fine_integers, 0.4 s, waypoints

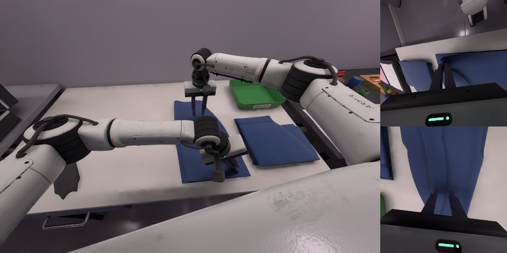R 570 -178 897, 0 -1 -100, 18 98 -1, 36. L 276 -227 895, -8 -49 -87, 15 85 -50, 7. Base. Head -15 52. Camera 143 -20 1360, 59 -16 -79, -26 -97 0
57012,-17752,89704,-2787,-31280,85,3609,27593,-22737,89521,-2590,-29827,7964,683,0,0,0,-2628,9071

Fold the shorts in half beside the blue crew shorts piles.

57478,-17879,88409,-2658,-31287,135,3609,27595,-22723,89532,-2582,-29823,7979,400,1,2,3,-2626,9071
